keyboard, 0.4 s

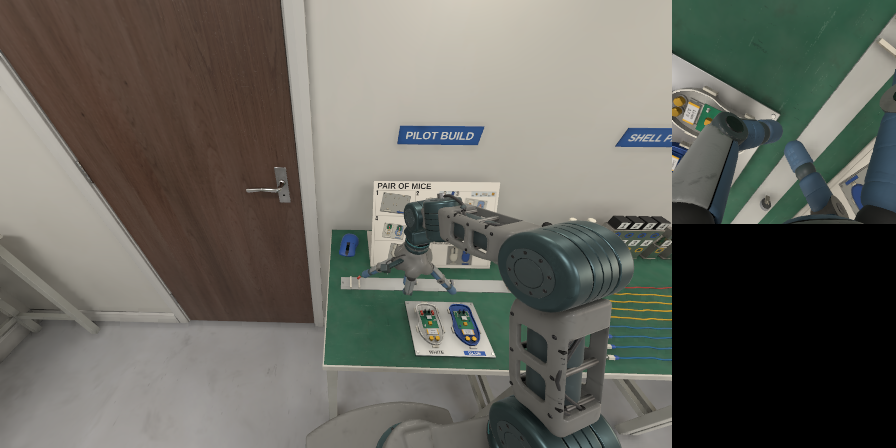R 208 621 458, 3 100 0, 25 -1 97, 10, tips 0 -15 158, 123 0 139, 0 14 158, -122 0 140. Base. Camera 708, 0 64 76, 100 0 0

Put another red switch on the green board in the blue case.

> a82 f1 w52 e16 j1 z10 middle 0 1 0
